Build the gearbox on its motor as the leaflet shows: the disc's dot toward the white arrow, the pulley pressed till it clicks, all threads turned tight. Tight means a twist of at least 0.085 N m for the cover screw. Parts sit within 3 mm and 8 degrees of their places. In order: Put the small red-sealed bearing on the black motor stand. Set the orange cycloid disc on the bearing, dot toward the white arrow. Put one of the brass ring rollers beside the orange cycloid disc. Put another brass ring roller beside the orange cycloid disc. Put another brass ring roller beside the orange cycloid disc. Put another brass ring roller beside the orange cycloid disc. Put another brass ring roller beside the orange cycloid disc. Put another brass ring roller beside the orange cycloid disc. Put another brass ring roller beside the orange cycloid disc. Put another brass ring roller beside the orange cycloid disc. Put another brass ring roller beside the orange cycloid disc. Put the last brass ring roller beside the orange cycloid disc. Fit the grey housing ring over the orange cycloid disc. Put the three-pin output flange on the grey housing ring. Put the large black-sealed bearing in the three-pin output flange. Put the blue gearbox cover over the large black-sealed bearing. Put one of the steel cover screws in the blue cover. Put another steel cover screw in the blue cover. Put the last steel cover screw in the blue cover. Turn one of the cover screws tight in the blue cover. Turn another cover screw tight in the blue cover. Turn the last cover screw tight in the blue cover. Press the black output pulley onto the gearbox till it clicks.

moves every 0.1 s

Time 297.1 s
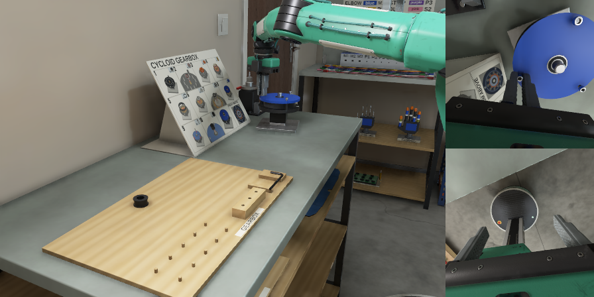C520 R627512557500600500563500578110e699459615 L537574599500600500562500421009e548508506

L501499498500559500500
L501499498500559500500
L501499498500559500500
L501499498500560500500
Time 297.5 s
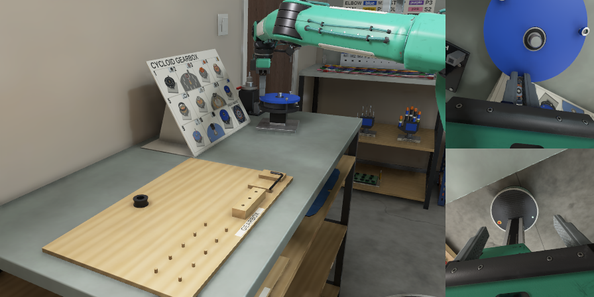C520 R627512557500600500563500578110e699459615 L537574599500600500478500402009e548510506

L501499498499558500500
L501499498499559500500
L502499498500559499500
L501499498500559499500
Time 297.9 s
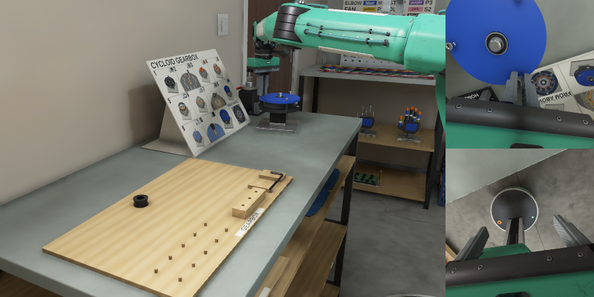C520 R627512557500600500563500578110e699459615 L537574599500600500411500455009e547512506

L501499498500559500500e502502503
L501499498500559500500
L501499498499559500500
L501499498499559500500
